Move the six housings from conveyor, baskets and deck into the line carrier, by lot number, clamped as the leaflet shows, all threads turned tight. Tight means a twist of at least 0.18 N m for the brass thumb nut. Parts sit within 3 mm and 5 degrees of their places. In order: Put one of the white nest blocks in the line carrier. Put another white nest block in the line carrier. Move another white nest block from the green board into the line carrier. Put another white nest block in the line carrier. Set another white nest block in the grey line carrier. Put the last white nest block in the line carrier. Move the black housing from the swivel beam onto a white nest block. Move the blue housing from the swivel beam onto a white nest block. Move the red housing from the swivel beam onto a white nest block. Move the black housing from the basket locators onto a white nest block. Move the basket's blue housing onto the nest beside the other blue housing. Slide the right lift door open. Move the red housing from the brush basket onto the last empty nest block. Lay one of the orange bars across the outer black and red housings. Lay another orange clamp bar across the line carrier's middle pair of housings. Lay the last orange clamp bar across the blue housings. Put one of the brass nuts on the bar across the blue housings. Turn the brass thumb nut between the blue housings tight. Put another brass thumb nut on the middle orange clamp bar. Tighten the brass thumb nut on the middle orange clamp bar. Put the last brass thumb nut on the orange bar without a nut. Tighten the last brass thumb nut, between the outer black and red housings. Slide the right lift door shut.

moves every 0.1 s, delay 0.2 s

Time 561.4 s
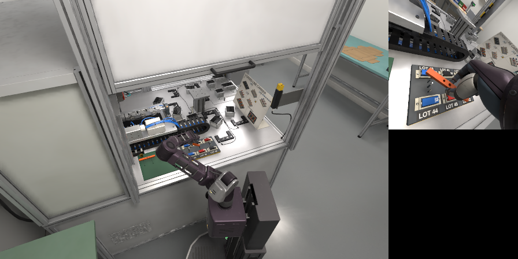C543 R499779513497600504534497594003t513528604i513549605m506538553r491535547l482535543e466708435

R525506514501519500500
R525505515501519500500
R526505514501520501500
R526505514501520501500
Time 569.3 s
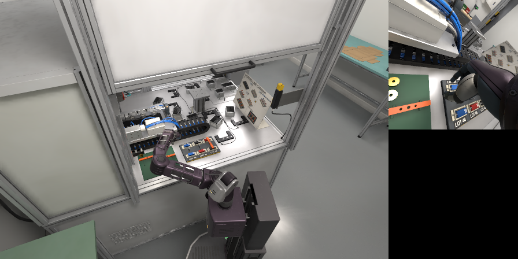C543 R463777515498600503527498596015t513520604i513559606m505537562r491534555l482533550e456724424

R453516487499481500500
R453522487499481500500
R454524487499481500500
R456524487500482500500
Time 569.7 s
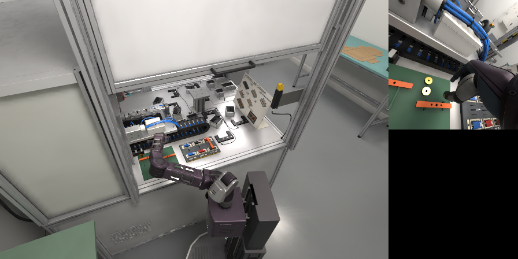C543 R443782509499600502501498600015t513520604i513559606m505537562r491534555l482533550e456725420

R458523488499483500500
R464520490499485500500e498512508
R474515493500489500500e499507508
R484509495500493501500e500504505
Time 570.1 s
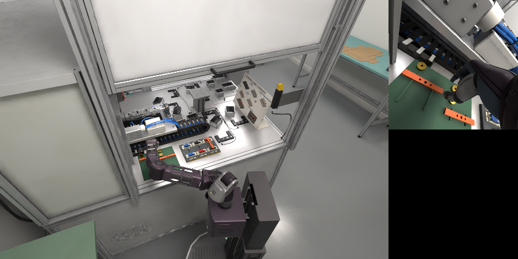C543 R423793504500600500473500596015t513520604i513559606m505537562r491534555l482533550e454732422

R493504497500496501500
R497501498
hold
hold
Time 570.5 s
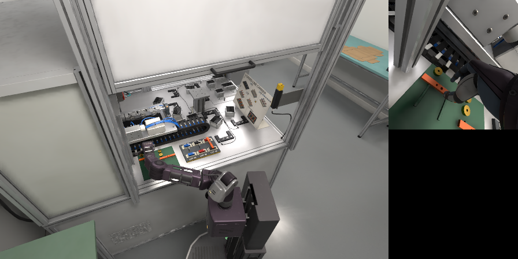C543 R417796503500600500464500593015t513520604i513559606m505537562r491534555l482533550e454734423

hold
R501499499
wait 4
R502499499
hold
hold
hold
